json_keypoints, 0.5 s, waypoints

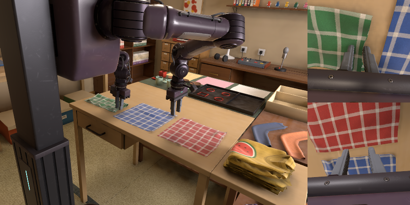R 456 -167 882, 6 0 -100, -100 3 -6, 36. L 431 194 794, 0 9 -100, 5 -99 -9, 18. Base. Camera -388 -655 1332, 74 55 -39, 61 -79 6
{"right": {"points": [449.2, -166.9, 1001.4, 484.2, -167.8, 883.2, 428.2, -166.1, 879.9]}, "left": {"points": [431.8, 183.6, 913.2, 432.5, 175.5, 791.9, 430.5, 213.4, 795.4]}, "base": [0.0, 0.0, 0.000]}

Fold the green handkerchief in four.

{"right": {"points": [449.9, -166.4, 1001.2, 484.7, -167.5, 883.0, 428.7, -165.7, 879.8]}, "left": {"points": [431.8, 186.2, 908.7, 432.3, 187.8, 787.9, 430.7, 215.1, 791.4]}}
